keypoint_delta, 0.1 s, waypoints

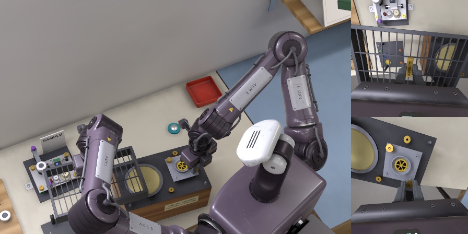R 170 1606 937, 1 100 0, 77 0 64, 15. L -141 1557 863, 0 100 0, 94 0 34, 14. Base. Camera 1802, 5 82 58, 100 -7 0

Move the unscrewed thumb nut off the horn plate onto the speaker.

R497495495512500510490500490 L499499501488500495515500504 B500500500
